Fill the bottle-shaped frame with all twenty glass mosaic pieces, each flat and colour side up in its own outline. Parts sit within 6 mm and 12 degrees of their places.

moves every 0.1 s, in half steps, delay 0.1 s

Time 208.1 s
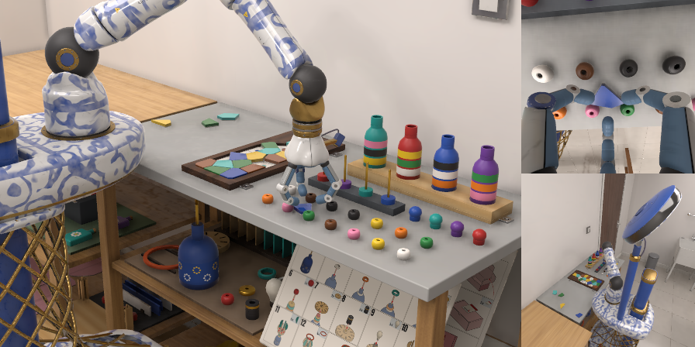C522 R525674646500600501516501401042t500471632i525514632m475514632e473560685

R498502500500502500500t500502499i498499499m502499499
R496510501500504502500t500503499i497498499m504498499
R494518501t500501500i499499500m501500500
R496524501i500500501
R498522500
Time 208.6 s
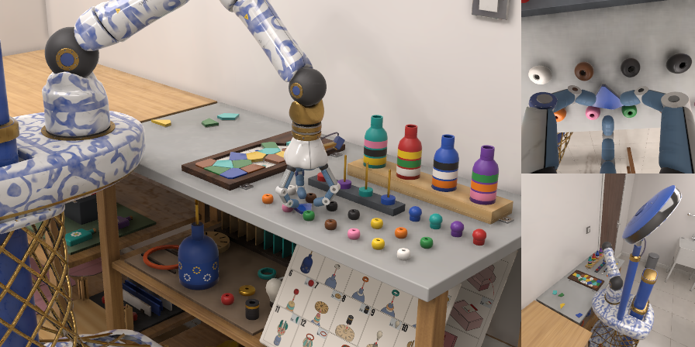C522 R524676646499600501515501401037t500473632i523513632m477513632e474561685

R500518500
R500510500
hold
hold
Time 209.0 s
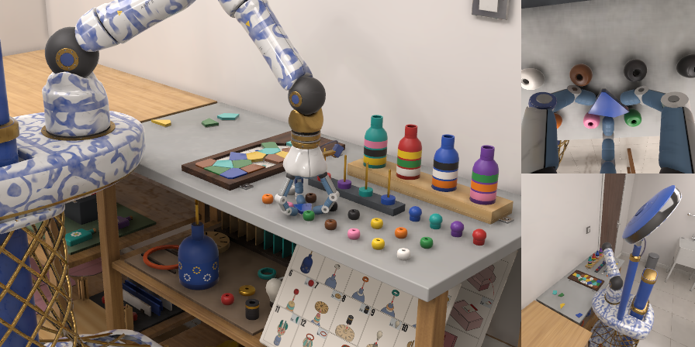C522 R524680646499600500515501401039t500472632i524513633m476514632e475564684

Rt500503500i497499500m502499500
Rt500505500i496498500m504498500
R500502500i496498500
Rt500504500i496497500m504498500
Rt500498500i501500500m504497500
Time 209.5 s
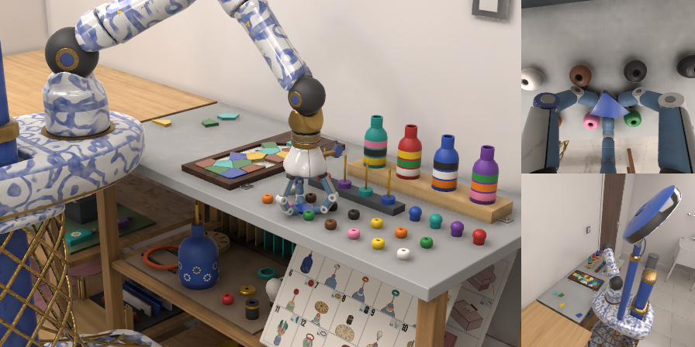C522 R524680646500600500515500401032t500476633i521512633m479512632e475564684

Rt500500499i498498499m502499499
Ri497498498m502498498
R500500500t500502499m501499498
R500494500i497499499m501499499
R500486500
R500480500
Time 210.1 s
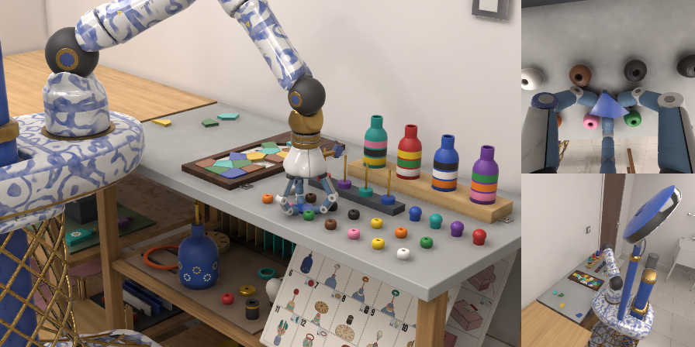C522 R524679646499600500515501401032t500475632i520511632m480511632e475563684

R498476502
R495466507498494500500
R490458517498482500500
R477468539500456500500m502499499
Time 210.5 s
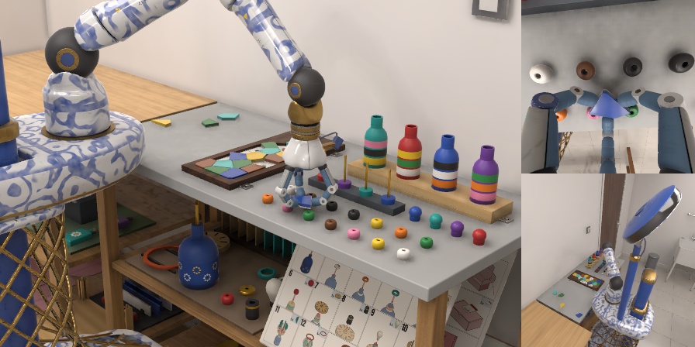C522 R523674647500600500516500401032t500475632i520512632m480511632e473560686

R462486562500430500500i498498499
R454496579500410500500
R452498591500400500500
R456500593500398502500
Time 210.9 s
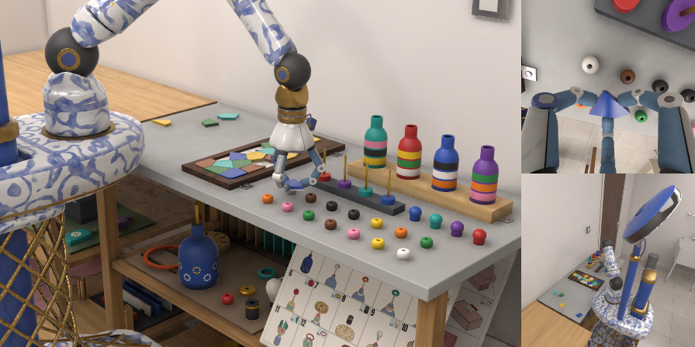C522 R516670659500600499559499420031t500475632i520511632m480511632e466550689

R460500592500398502500
R468500593502396502500
R474500593502396502500
R482500592500398502500
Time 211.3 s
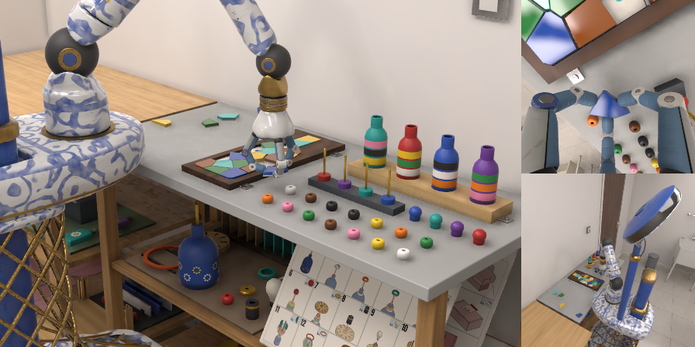C522 R508670679500600499599500484031t500475632i520511632m480511632e459543692

R490500593500398500500
R500500595502398500500
R508500596502396502500
R516504597500398500500
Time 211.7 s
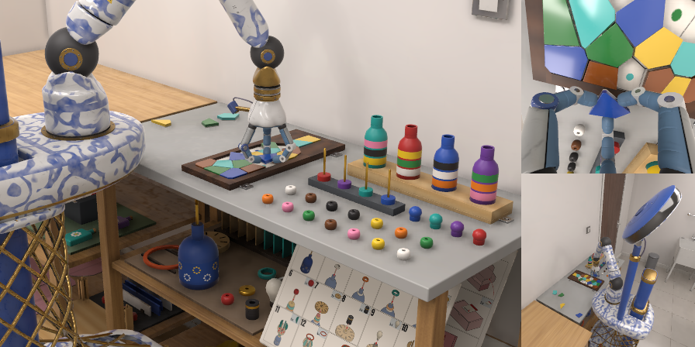C522 R506670699500600499582500557031t500475632i520511632m480511632e457542697

R522508598502398500500
R528510596502398500500
R532512595502398500500
R533512591500406500500
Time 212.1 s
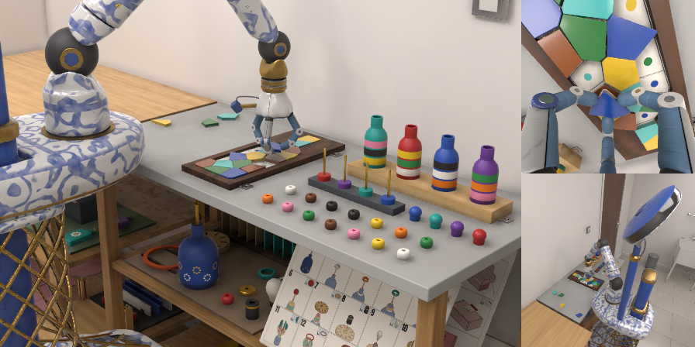C522 R511672720500600499518501598031t500475632i520511632m480511632e462547701

R532510579500418498500
R521506553502444498500
R511504528502470500500
R505502509
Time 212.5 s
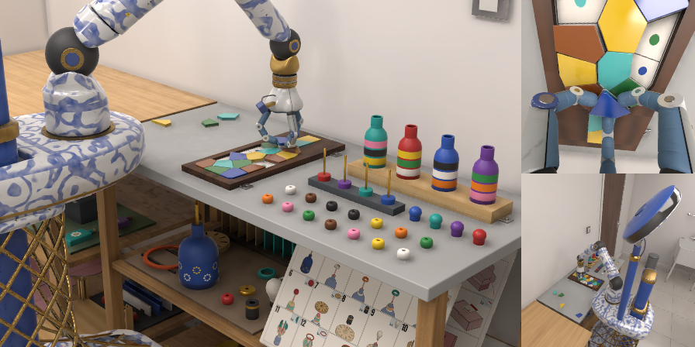C522 R517674737500600499460501592031t500475632i520511632m480511632e468555704

R502500502500498498500
hold
hold
R498500500502502500500
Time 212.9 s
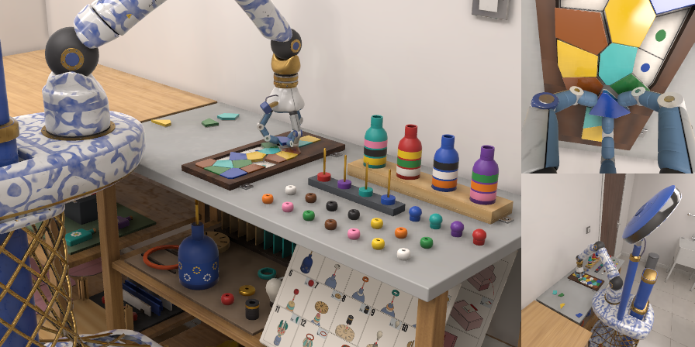C522 R518674738500600499455501589031t500475632i520511632m480511632e468556705

R496500499502504502500
R496502499
R500502500500502500500
R500502498
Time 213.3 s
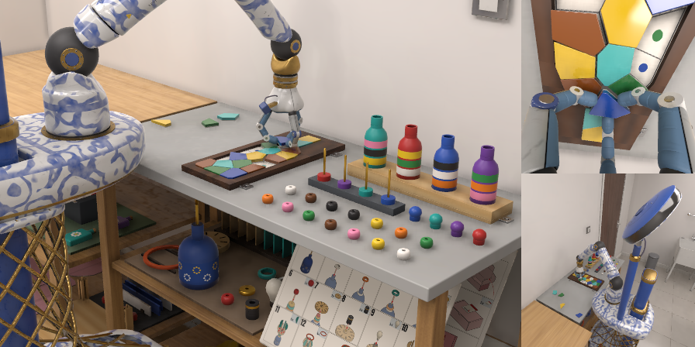C522 R517674738499600500457499590031t500475632i520511632m480511632e468556704

hold
hold
hold
Rt500501500i499499500m501500500
Rt500499500i499500500m501500500
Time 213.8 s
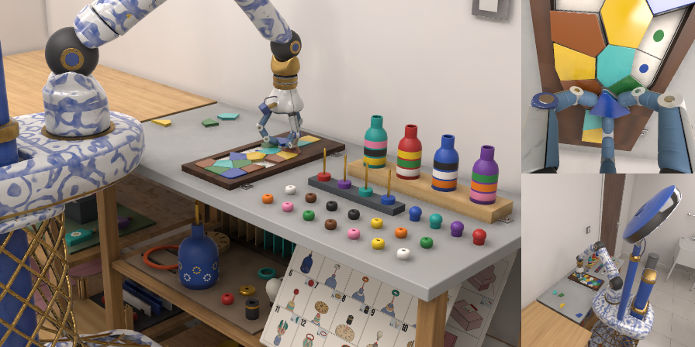C522 R517675738500600500457500590032t500475632i520511632m480511632e468556704

Ri501500500m499500500
Rt500498500i502501500m498501500
Rt500498500
hold
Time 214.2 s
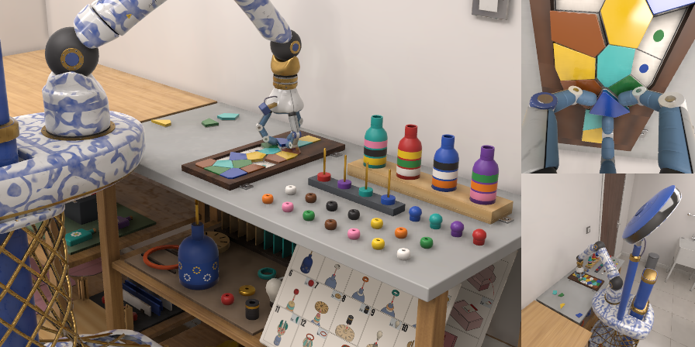C522 R517675738500600500457500590035t500474632i522512633m478512632e468556704

R500496500i501501500m499501500
R500490500i501501500m499501500
R500480500m499501500
R500476500
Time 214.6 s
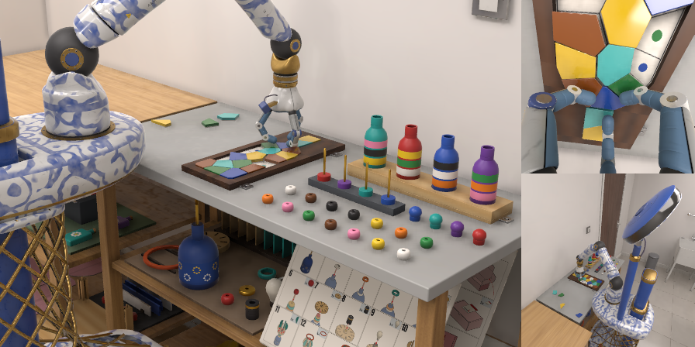C522 R517673738500600500457500590038t500472632i523513633m477513632e468555704

R500484500
hold
hold
hold
R490500501500502500500t500497500i503502500m497502500
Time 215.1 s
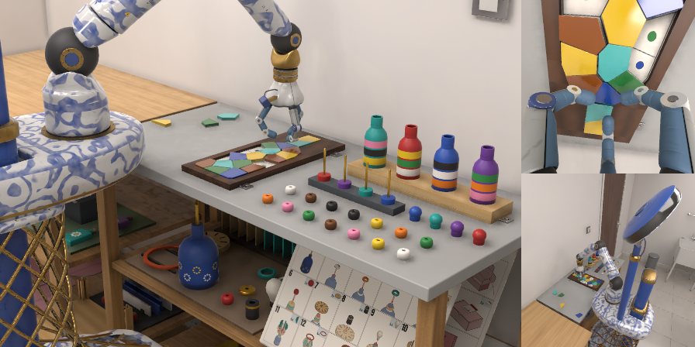C522 R517671738500600500457500590038t500472632i523513633m477513632e467554704

R477498505500506500500
R450496512500516500500
R419498518500524502500
R396498523500530500500
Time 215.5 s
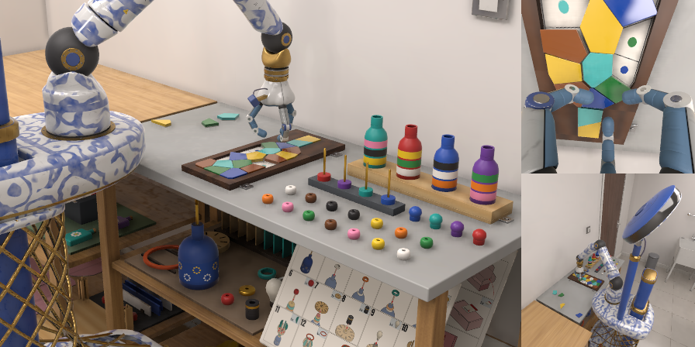C522 R510670740500600500465500594044t500469632i526515633m474515632e464551705

R384500525500534500500
R378500527500534502500
R380498527498534502500
R380498527498534502500
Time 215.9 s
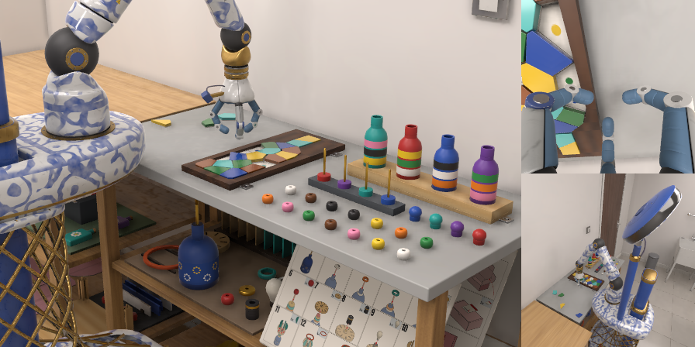C522 R485670745500600501489500599045t500469632i526515633m474515632e452542712

R380500527500534502500
R380500525500536502500
R380498527500536502500
R380500527500534502500
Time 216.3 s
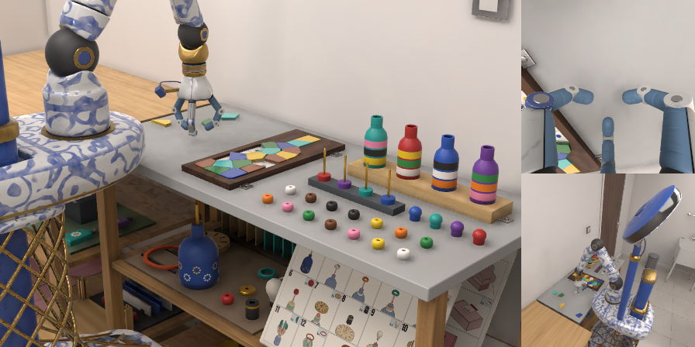C522 R459670751500600500515500599045t500469632i526515633m474515632e438536720

R380502525500534502500
R382502527500534502500
R380504527500536502500
R380508527500536502500
